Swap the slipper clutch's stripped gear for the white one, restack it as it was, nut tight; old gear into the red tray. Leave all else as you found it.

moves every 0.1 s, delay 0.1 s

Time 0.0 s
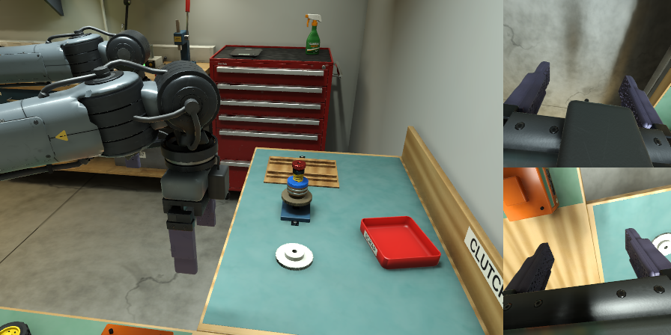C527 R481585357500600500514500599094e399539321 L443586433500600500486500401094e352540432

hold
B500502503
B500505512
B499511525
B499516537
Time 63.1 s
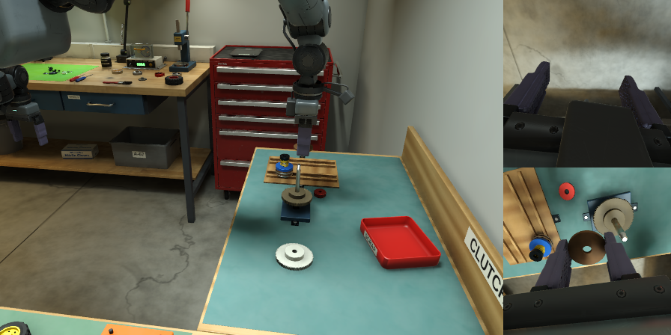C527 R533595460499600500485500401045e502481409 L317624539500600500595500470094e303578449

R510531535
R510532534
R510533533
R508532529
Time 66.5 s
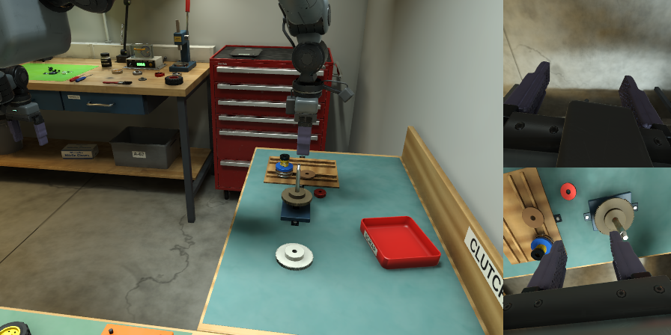C527 R531591453500600500485500401058e498476404 L317624539500600500595500470094e303578449

R492509473
R496522487
R499531496e509516506
R500535499e512521510
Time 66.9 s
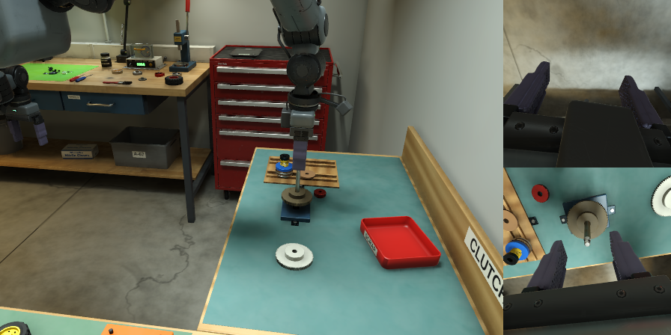C527 R528598445500600500485500401058e496474402 L317624539500600500595500470094e303578449

R500536501e512519512
R500535500e511519512
R500528500
R500519500
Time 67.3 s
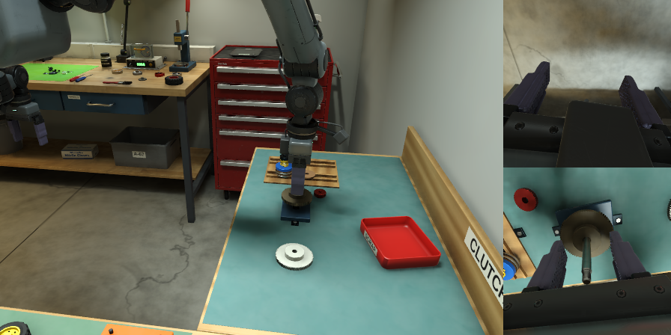C527 R528613445499600500485500401058e501484407 L317624539500600500595500470094e303578449

R500509500
R500502500
hold
R500500500500500500460
R500500500500500500460
R500500500500500500460
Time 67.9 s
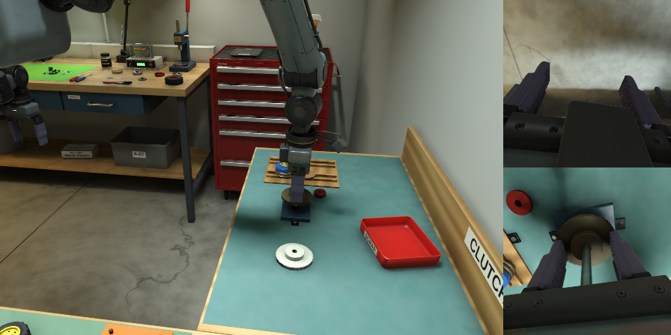C527 R528617445500600500485500401058e503487409 L317624539500600500595500470094e303578449

hold
R500500500500500500460
R500500500500500500462
hold
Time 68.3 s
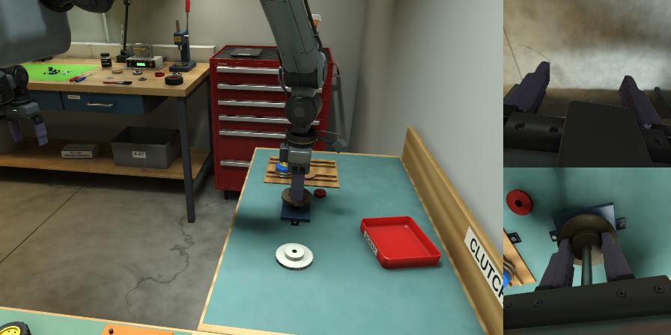C527 R528617445500600500485500401038e503487409 L317624539500600500595500470094e303578449

hold
R500489500
R500477500
R500464500
R500455500
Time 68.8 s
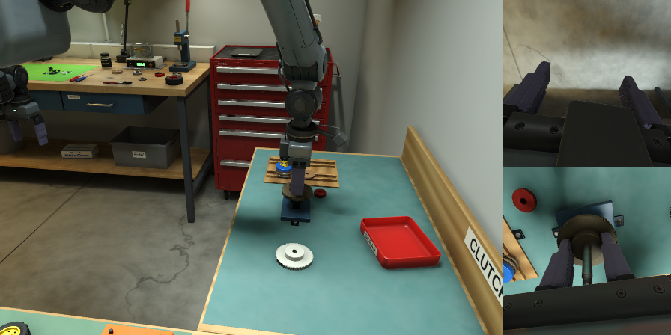C527 R528612445500600500485500401038e501483407 L317624539500600500595500470094e303578449

R500453500
R501458499e485482485
R506470496500503500500
R512484492500505500500
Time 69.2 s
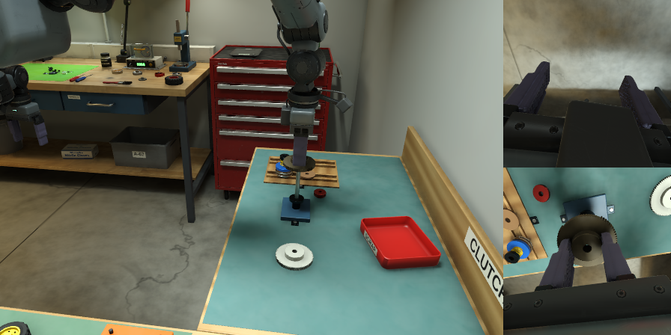C527 R529592445500600500485500401038e494473400 L317624539500600500595500470094e303578449

R523499485500509500500
R533510478500513500500
R538518475500515500500
R539522475500516500500
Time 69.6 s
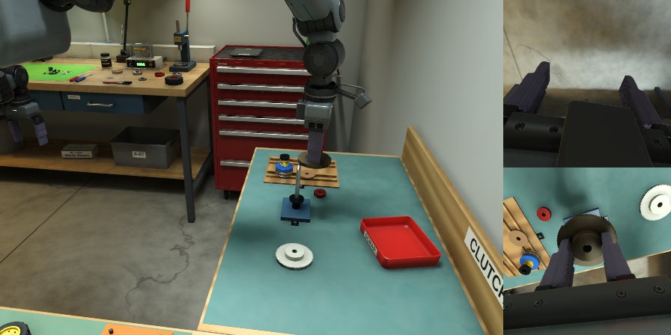C527 R540591437500600500468500405038e496475401 L317624539500600500595500470094e303578449

R539524475500516499500
R539525474499515499500
R538525474499515500500
R538526475500515499500
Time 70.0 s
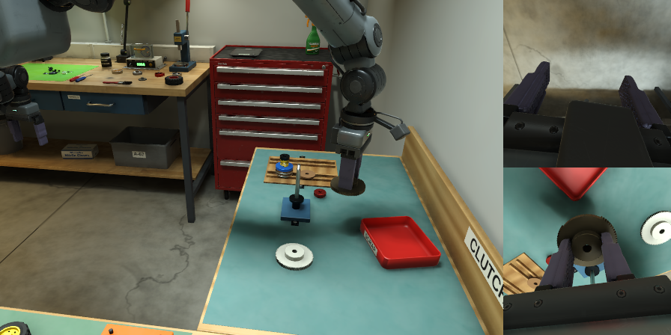C527 R558602425499600500446500416038e503486408 L317624539500600500595500470094e303578449

R537527476500515499500
R534526477500514499500
R527521482499511499500
R519514488499508499500
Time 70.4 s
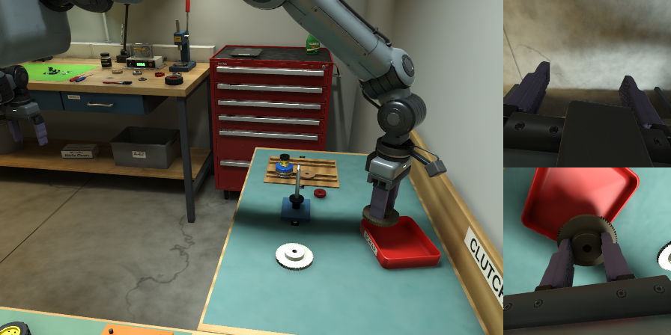C527 R572612416499600501431500428038e507498417 L317624539500600500595500470094e303578449

R510507494
R503502498500501500500
hold
hold
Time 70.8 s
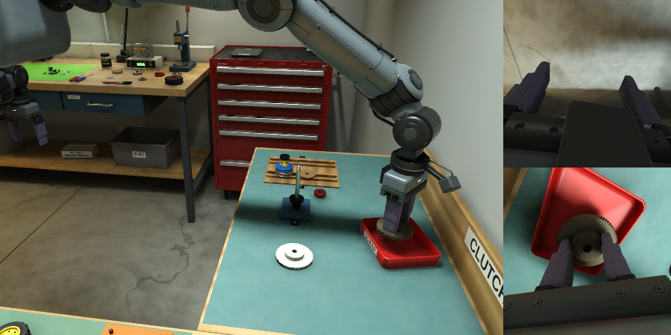C527 R577616413500600500426500433038e508506422 L317624539500600500595500470094e303578449

R500505503
R499511505
R499516503
R500518501
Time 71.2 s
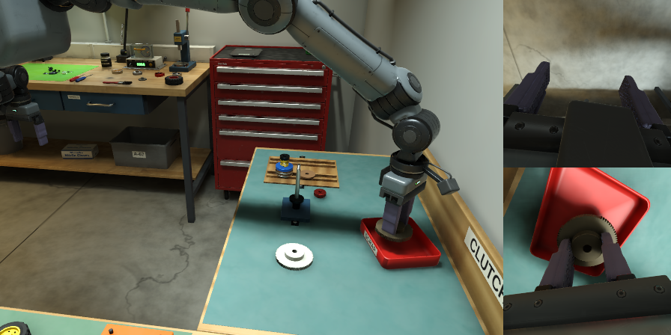C527 R577619414500600500426500433038e509509424 L317624539500600500595500470094e303578449

R500517500
R500513499500500500519
R500507500
R500502500
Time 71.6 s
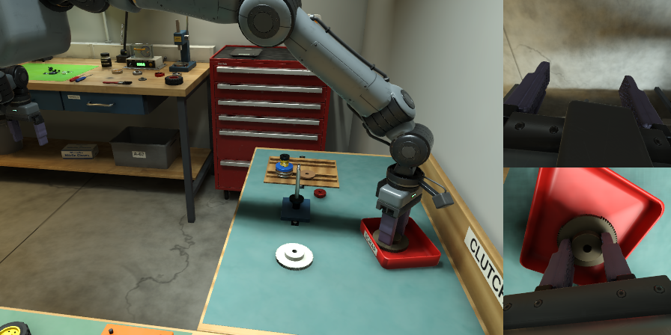C527 R577626414500600500426500433038e508514426 L317624539500600500595500470094e303578449

hold
hold
hold
hold
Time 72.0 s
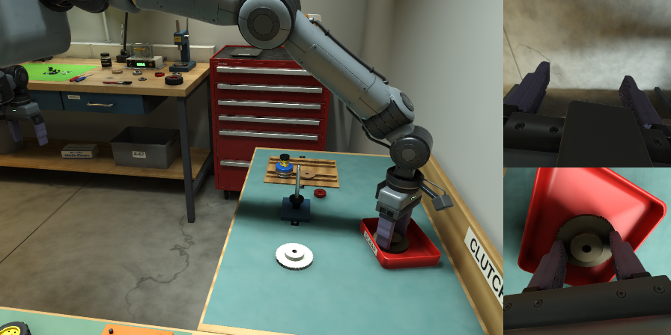C527 R576626414500600500426500433057e508514426 L317624539500600500595500470094e303578449

hold
R501491500
R500482500
R498477499
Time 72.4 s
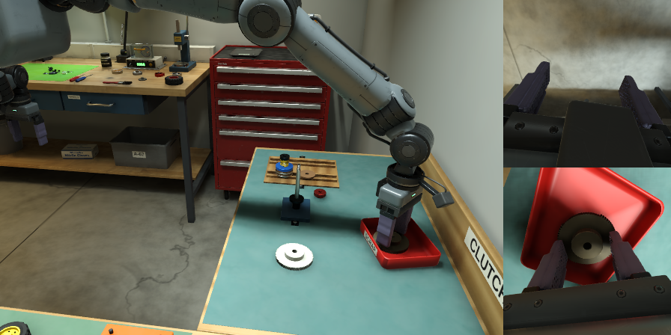C527 R577622414500600500426500433057e508510424 L317624539500600500595500470094e303578449

R492478498
R479483495
R467489493
R459496491e487470468
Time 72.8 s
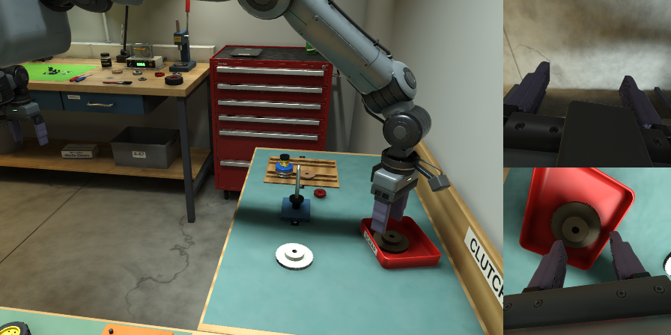C527 R568615412500600500426500433057e506496414 L317624539500600500595500470094e303578449

R455500491
R453503490
R454505489
R455506490
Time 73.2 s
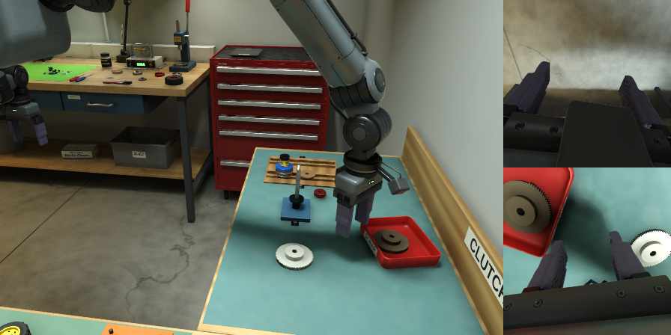C527 R550615408500600500426500433057e501488405 L317624539500600500595500470094e303578449

R455507490
R457508490
R460507491
R469506493
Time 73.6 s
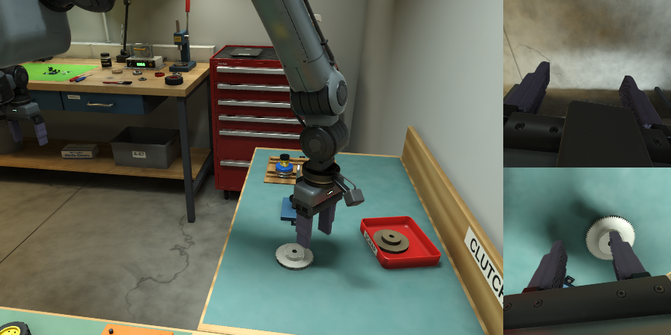C527 R531618404500600500426500433057e496482398 L317624539500600500595500470094e303578449

R479504496
R489502498
hold
hold
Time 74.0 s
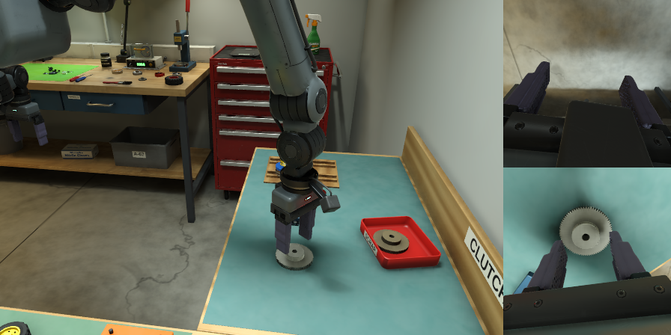C527 R522620402500600500426500433057e494480396 L317624539500600500595500470094e303578449

hold
R501507500e501507499
R502514499
R501516499
R501513500
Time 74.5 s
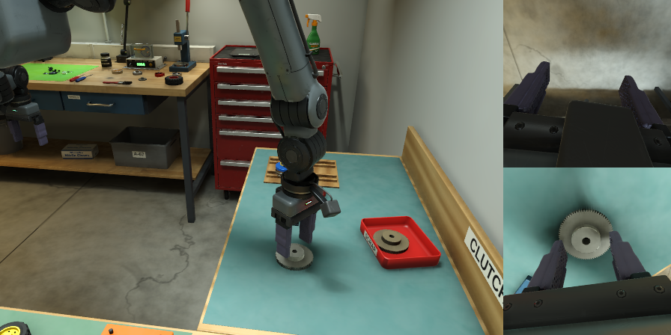C527 R523623402500600500426500433057e495483397 L317624538500600500595500470094e303578449

R500508500
hold
hold
R501499500500500499460
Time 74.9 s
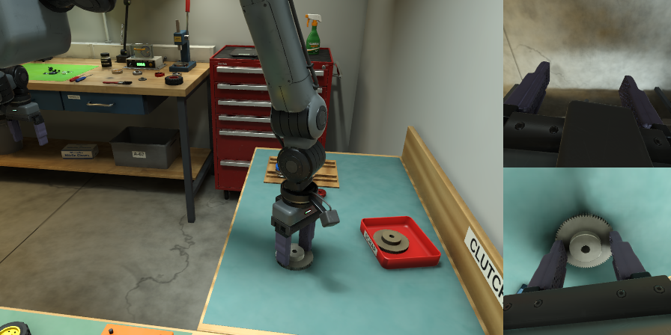C527 R523627402499600500426500433057e497486398 L317624539500600500595500470094e303578449

R501499500500500499460
R500500500500500500460
hold
R500500500500500500460
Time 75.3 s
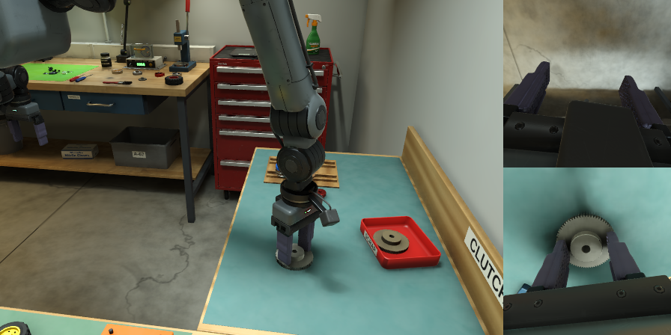C527 R523627402500600500426500433043e497486398 L317624539500600500595500470094e303578449

R500500500500500500490
R500500500500500500490
R500500500500500500490
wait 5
R500490501
R501478502
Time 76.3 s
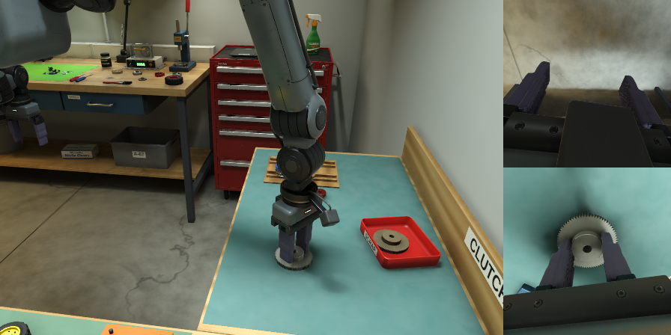C527 R523627402500600500426500433038e497486398 L317624539500600500595500470094e303578449

R501466506
R501459513
R502458521
R503461528
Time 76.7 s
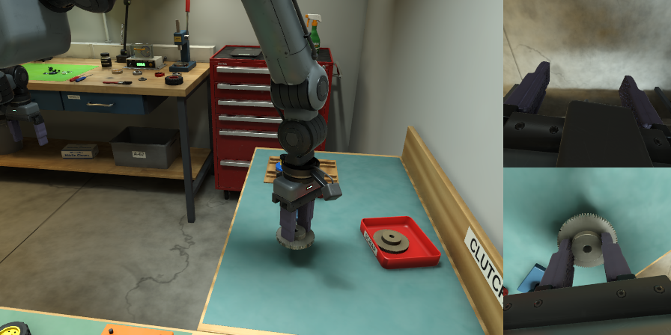C527 R524610406501600500426500433038e489472394 L317624539500600500595500470094e303578449

R504465534e492485499
R505470539e496491500
R505475542
R505480544
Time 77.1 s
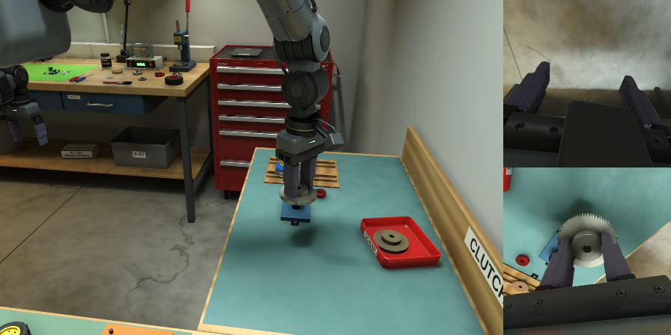C527 R526595422500600500426500433038e487467395 L317624539500600500595500470094e303578449

R505486545
R505491543
R504498533
R503503521
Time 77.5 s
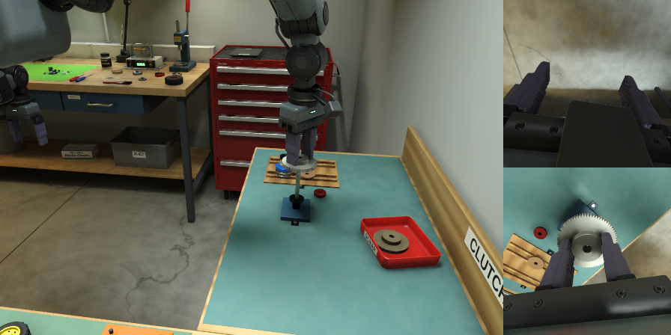C527 R528590441500600500426500433038e493470400 L317624539500600500595500470094e303578449

R502503510
hold
R500500500
hold
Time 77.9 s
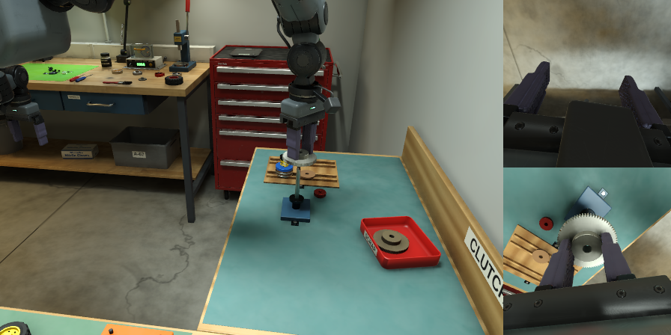C527 R528591445500600500426500433038e494471401 L317624539500600500595500470094e303578449

hold
R500503500
R500506500
R499509500
R499511499
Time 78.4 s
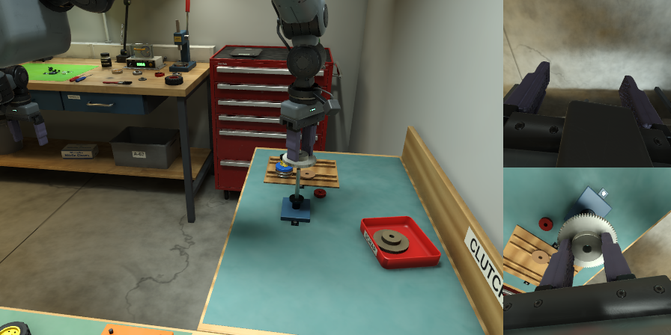C527 R529592445500600500426500433038e495472401 L317624539500600500595500470094e303578449

R500513499
R501516500
R500524500
R499532500
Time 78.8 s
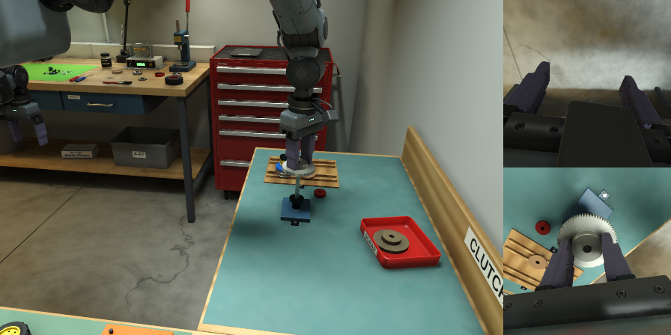C527 R529598445500600500426500433038e497475403 L317624539500600500595500470094e303578449

R500533500
R500531500
R499525500
R499517500500500500519
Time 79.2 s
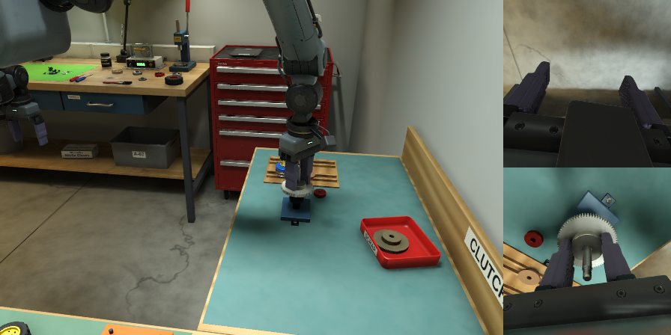C527 R529612445500600500426500433038e502483408 L317624539500600500595500470094e303578449

R500508500
hold
hold
hold
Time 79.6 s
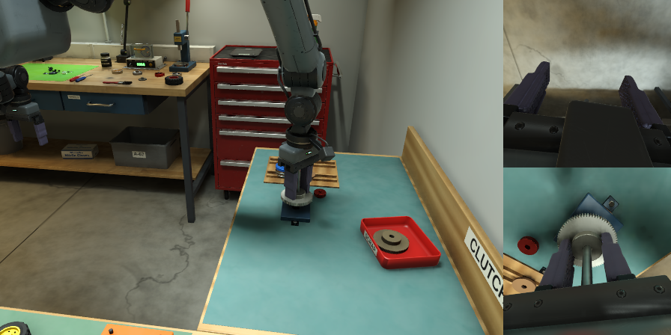C527 R528617445500600500426500433038e503486410 L317624539500600500595500470094e303578449

hold
R500500500
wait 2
R500490500
R500478500
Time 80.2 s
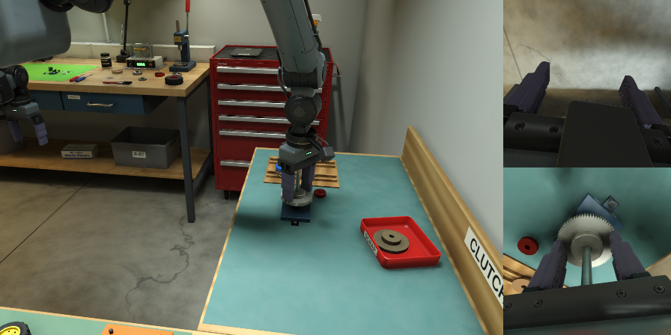C527 R528616445500600500426500433057e503485409 L317624539500600500595500470094e303578449

R500465499e488481484
R500456501500500500507
R500453501500499500500
R501457503500498501500
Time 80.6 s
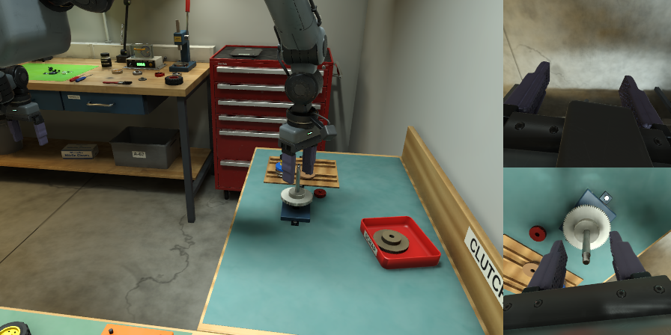C527 R528602445501600500426500433057e498477404 L317624539500600500595500470094e303578449

R503471512500494501500
R506488522500490500500
R508505531500486500500
R510517536500483500500
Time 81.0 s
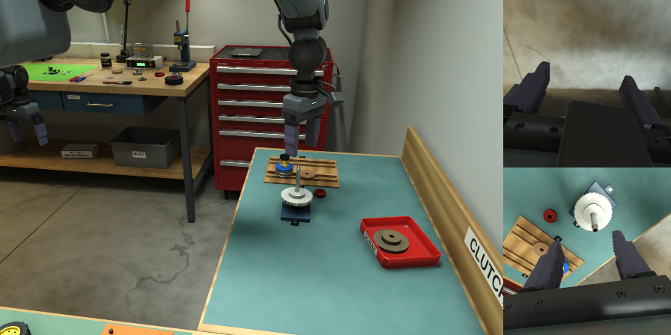C527 R530589450500600500432500427064e496473403 L317624538500600500595500470094e303578449

R511525538500482500500
R511530538500482500500
R510533538500482500500
R511534537500483499500
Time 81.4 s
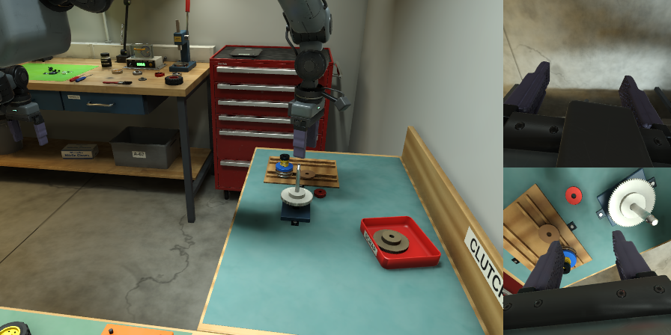C527 R535601469499600500458500409064e507491418 L317624539500600500595500470094e303578449

R510535535500484499500
R509534532500485500500
R507527524500489500500
R504519515500493499500
